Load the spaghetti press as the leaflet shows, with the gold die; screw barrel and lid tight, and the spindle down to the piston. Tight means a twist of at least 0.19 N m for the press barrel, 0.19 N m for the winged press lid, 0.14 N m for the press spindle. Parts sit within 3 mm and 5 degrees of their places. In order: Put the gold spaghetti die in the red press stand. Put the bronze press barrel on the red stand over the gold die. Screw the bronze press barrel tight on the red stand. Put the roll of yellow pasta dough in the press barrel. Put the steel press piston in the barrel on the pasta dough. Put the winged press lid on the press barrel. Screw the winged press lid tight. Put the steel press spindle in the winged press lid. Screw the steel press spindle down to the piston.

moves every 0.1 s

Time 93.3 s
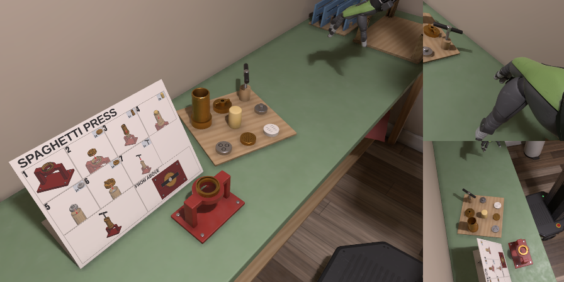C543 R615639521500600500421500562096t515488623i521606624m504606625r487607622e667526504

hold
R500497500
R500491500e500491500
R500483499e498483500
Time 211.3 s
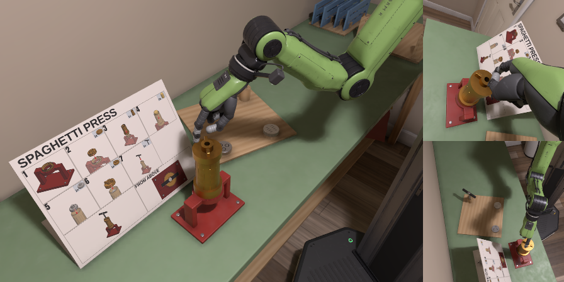C543 R506630396510599502403510479000t533578595i529610621m505540564r490538559e583615426

R500511501
R502506504500502500500
R504501506
R506499507500502500500
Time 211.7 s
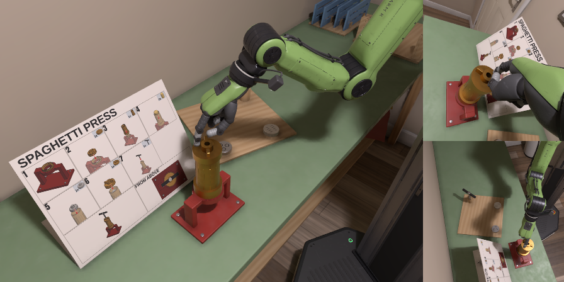C543 R507633397510599502402510481000t533578594i529610621m505540564r490538559e585616428

R508500507500502500500
R509500506500502500500
R512500504
R516500502500499500500
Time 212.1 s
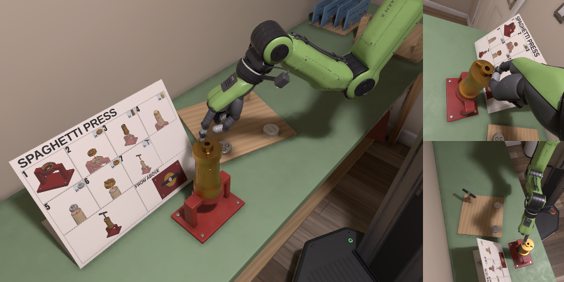C543 R511633399510599502402510483000t533578594i529613620m505540564r490538559e588617431

R518500498500496500500
R516500493500494500500i500496501
R511500489500493500500
R504500485500493500500i502496501
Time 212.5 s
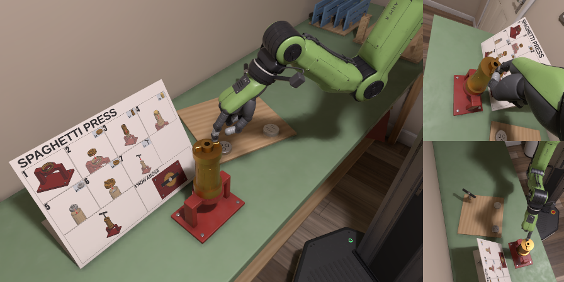C543 R517633398509600502403510476000t533578594i527610621m505540564r490538559e593619429

R497501483500493500500i502497501
R492501483500494500500i503497501
R487500486500496500500
R483500490i503501500
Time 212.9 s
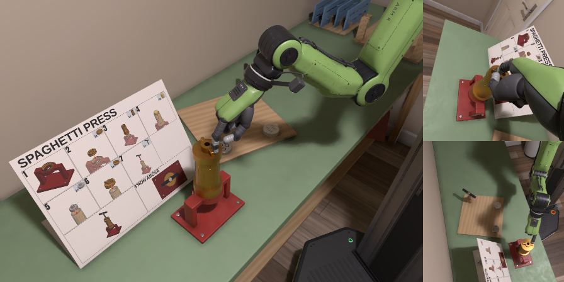C543 R514634392509600503406510469000t533578594i528604623m505540564r490538559e590618424

R482500496500501500500i502503499
R483501502500504500500
R486501507500506500500i500506498
R491500513500507500500i500507498
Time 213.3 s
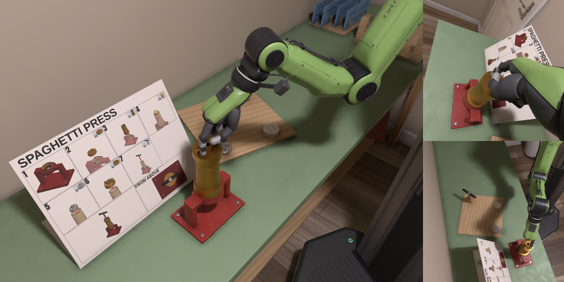C543 R508634391510599503405510472000t533578594i531604623m505540564r490538559e585616424

R497500516500507500500i499507498
R503500517500507500500i499506498
R509500516500506500500i498504499
R514501513i497501500
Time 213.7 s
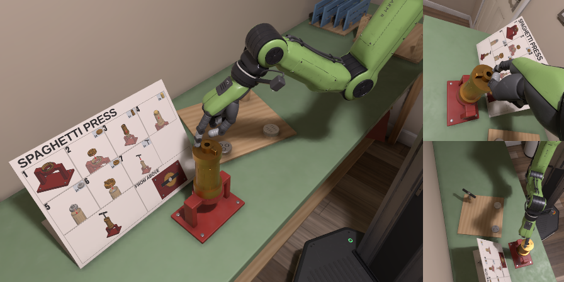C543 R508634398510599502402510482000t533578594i532615619m505540564r490538559e586617429

R517501508i496499501
R518501503500499500500i496496502
R516500497500496500500i496494502
R513500491500494499500i498493503
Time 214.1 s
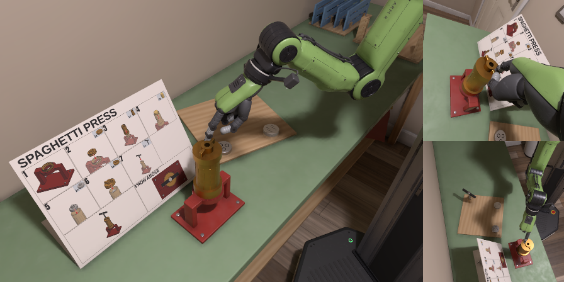C543 R515634399509600502402509480000t533578594i527616619m505540564r490538559e592619431

R508501487500493499500i500493503
R502501484500492500500i501495502
R495500482500493500500i501496501
R489500483500494500500i504498500
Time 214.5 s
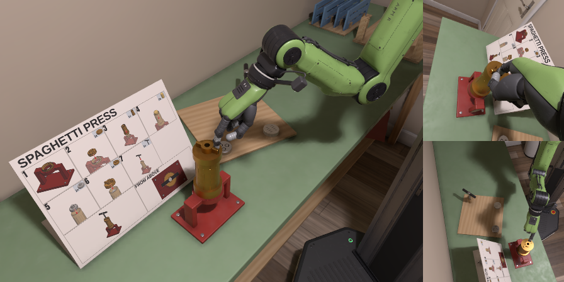C543 R516634394510599503405510471000t533578594i524606623m505540564r490538559e593619426

R485500487i505502500
R481501492500500500500i504503499
R481500498500503500500i504504499
R483501505500505500500i503508497
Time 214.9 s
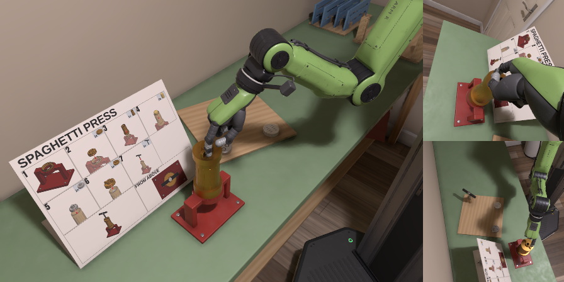C543 R510634390510599503405510470000t533578594i529603623m505540564r490538559e587617423

R487501511500506500500i501506498
R493500515500507500500i500507498
R499500516500507500500i499506498
R506500516500506500500
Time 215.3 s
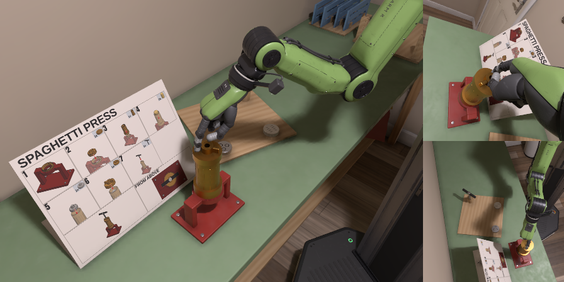C543 R506635395510599502403510479000t533578594i533612621m505540564r490538559e585616427

R511500514500505500500i498503499
R516500511i497500500
R518500506500500500500i496497501
R518501500500497500500i496495502
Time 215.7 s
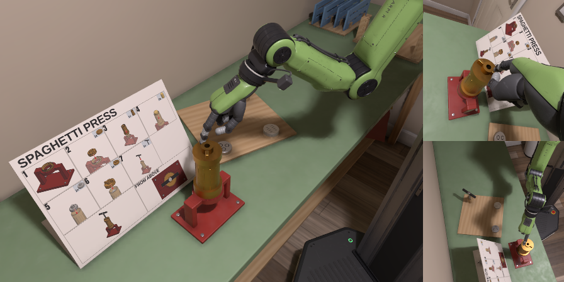C543 R511635399510599502402510483000t533578594i531617618m505540564r490538559e590618431

R515501494500495500500i497497502
R511500489500493500500i499496502
R505500485500492500500i500494502
R499500482500492500500i504495502
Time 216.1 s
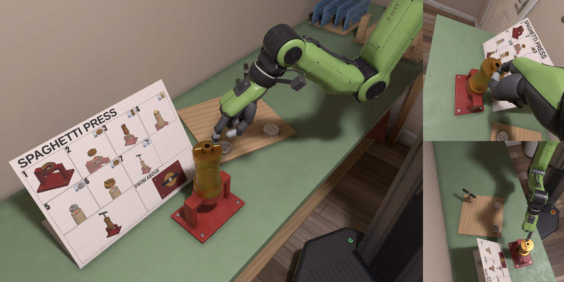C543 R517635397509600503404510474000t533578594i524612621m505540564r490538559e594619428

R492500482500494500500i504496501
R487501484500496500500i505499500
R483500488i504502499
R481500494500501500500i504505499
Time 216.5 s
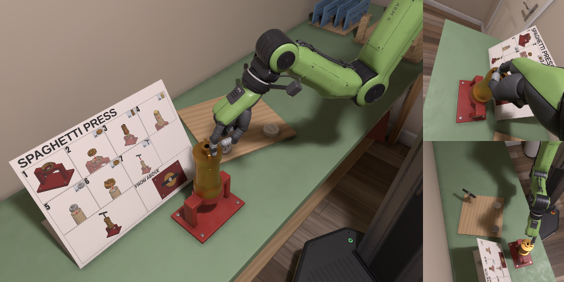C543 R513635391510599503406510468000t533578594i528603623m505540564r490538559e590618424

R481500501500503500500i503506498
R484500507500505500500i501506498
R490500508500505500500i500505498
Ri499506498
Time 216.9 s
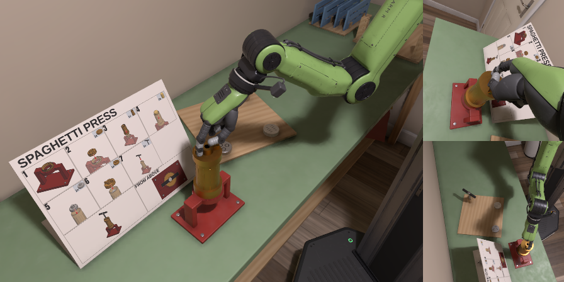C543 R506635392510599503404511474000t533578594i532608622m505540564r490538559e585616424

R499500503
Ri498503499
Ri497502500
Ri497501500
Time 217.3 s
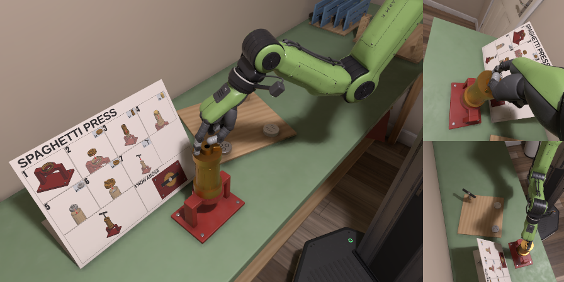C543 R506635393510599503404510474000t533578594i531612621m505540564r490538559e585616425

R499500505500502500500i496500500
R500500511500505500500
R502500513500506500500
R504500511500505500500i497499500
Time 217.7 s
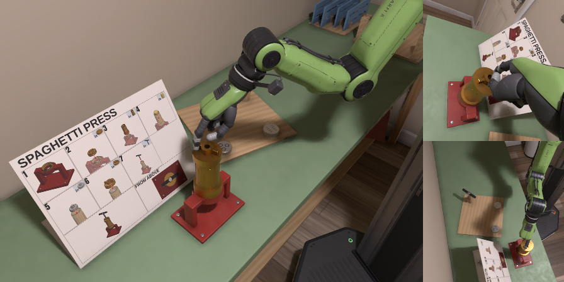C543 R506635396510599502403510479000t533578594i529613620m505540564r490538559e585616427

R505500508500503500500i498498501
R505500506500502500500i498497501
R502495502500501501500
R499487498499499503500i498495502
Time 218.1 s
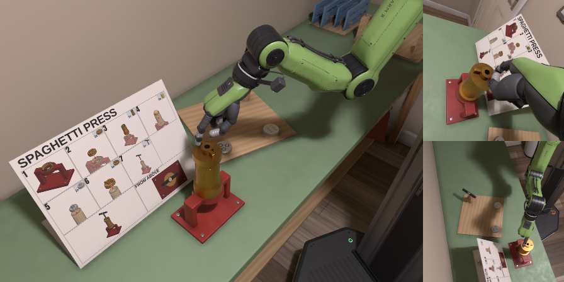C543 R508635398510600502402510482000t533578594i528613620m505540564r490538559e586617429

R491483490499496505500
R481485480498493507500i501498501
R476491476499492506500
R479497479500494503500i502501500
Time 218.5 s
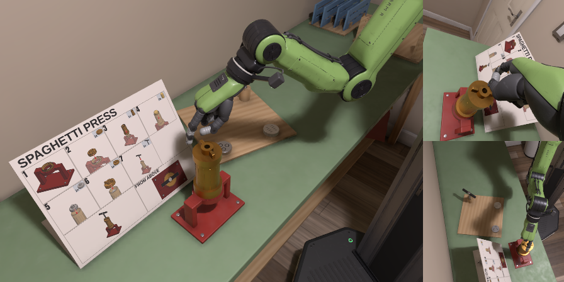C543 R501629391501600500404501473000t533578594i528609622m505540564r490538559e582615424

R487499486500497501500
R495499495
hold
R501500500
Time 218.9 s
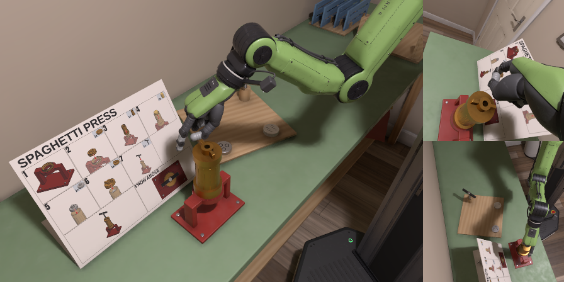C543 R497628388500600500404500471000t533578594i529610622m505540564r490538559e579613421

R500501499500500500500
R500501499
hold
hold
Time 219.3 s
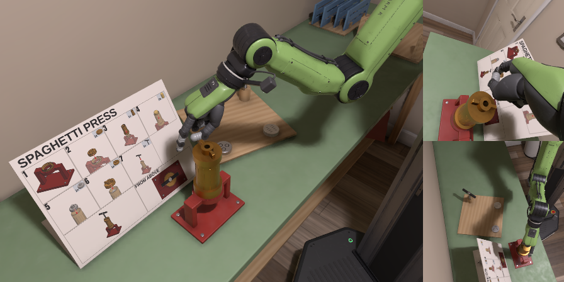C543 R497629388500600500404500470000t533578594i529610622m505540564r490538559e579613421

Rt499493508i499500500m500499504
R500500501t497472524i498498501m500500524r500501501
Rt491444531i496497502m500526553r500501504
R500500500t487422521i496496503m500559555r500501505
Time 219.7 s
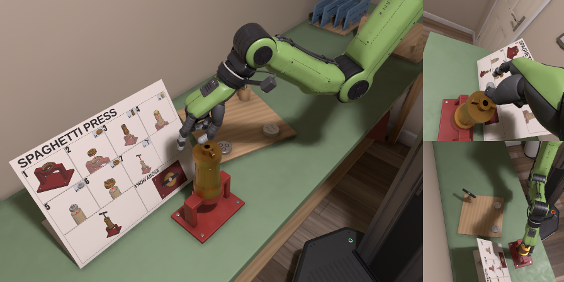C543 R497629388500600500404500471000t532563610i527609622m506538579r490538559e579613421

Rt487442508m501558535r500501505
Rt490462497m501538509r500502504
Rt494484496m501519500
Ri500502499
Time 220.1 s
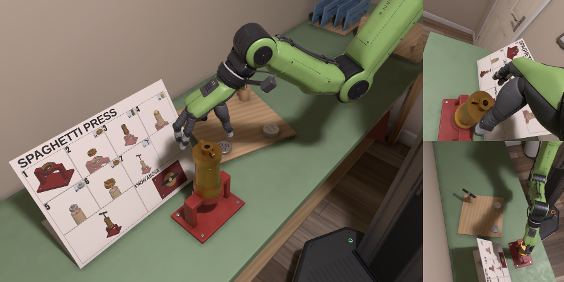C543 R497629388500600500404500471096t516491624i524604625m506601626r490540566e579614421

hold
R500501500500499500500t500504501i500497500m500496499
R500505500503494502500t500504501i500497500
R500510499507489503500t500506501
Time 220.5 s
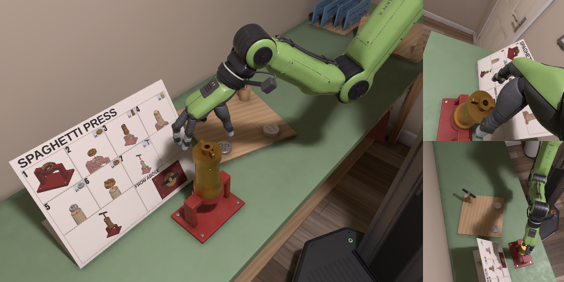C543 R497629388499600502406500467093t515492624i523597627m506602625r490540566e580614421

R501513499509486503500t500506500m500495500
R501514498509485504500t500505500m500494500
R501515498509484506500t500505500m500494500
R502515499509484506500t500505500i500508498m500494500
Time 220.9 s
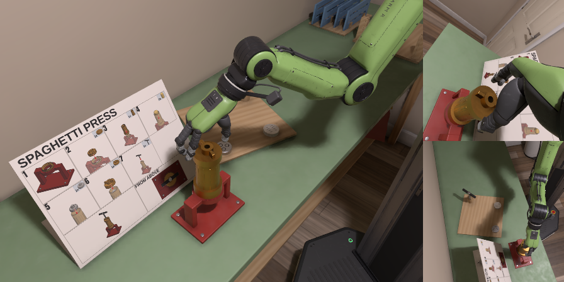C543 R497636388491599515415500447082t515498624i523595627m506596625r490540566e583615421

R502513499508486506500t500505500m500494500
R501511499506488506500t500505500m500495500
R501507499504493503500t500505500m500495500
Rt500505500m500495500
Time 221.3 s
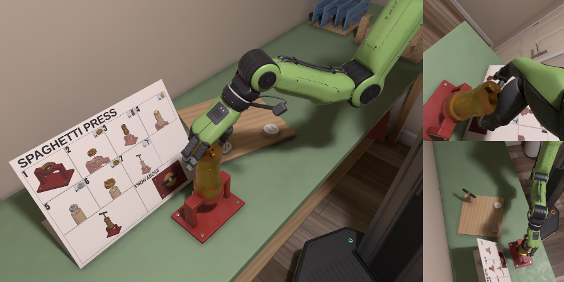C543 R497640388481596522425500433077t515504624i523603625m506589625r490540566e587616421

Rt500505500i500501500m500495500
Rt500505500m500495500
Rt500499500m500495500
Rt500501500m500500501
Rt500513500i500495502m500495500r500500499
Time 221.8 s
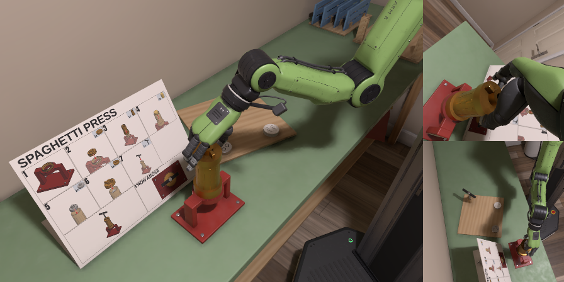C543 R497640388481596522426500433072t515506624i523603625m506584625r490540566e586616421

Rt501526498i500489503m500490498r500500497
Rt502534494i499485503m500485496
Rt502532494r500500497
R498500498498503499500i500492501m500481496r500500497
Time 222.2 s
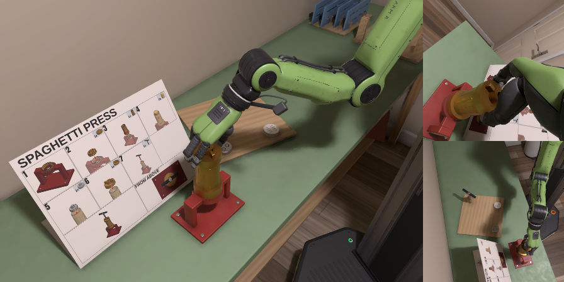C543 R498640388481596522426501433061t515511625i523590628m506585625r490540563e587616421

R497499498496506498500
R497499498494509496500t503530494r500500497
R497499499493512495500i499497500r500501497
R497499500492514494500
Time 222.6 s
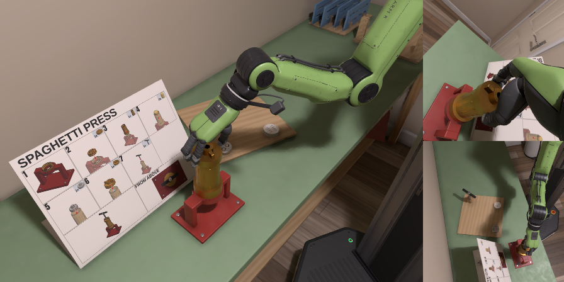C543 R498640388489598517418500443060t513511624i523588629m507585625r490541559e585616421

R497499500492515495500t505531494m499481496r500501497
R497500500491515496500
R497500501491515496500t507532494r500501498
R497500501491515496500
